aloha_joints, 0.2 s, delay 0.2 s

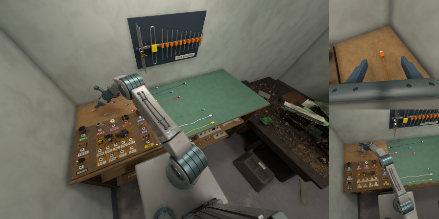R joints -18 62 6 69 76 30 68, 733 397 97, 33 72 -61, 92 -38 5, 75. Torso joints 521. Base. Camera -6 122 746, 58 -23 -78, -37 -93 0
[-0.316, 1.089, 0.110, 1.199, 1.319, 0.531, 1.182, 0.68, 0.521, 0.000, 0.000, 0.000]

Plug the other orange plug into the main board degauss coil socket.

[-0.306, 1.130, 0.127, 1.163, 1.340, 0.545, 1.205, 0.68, 0.521, 0.000, 0.000, 0.000]
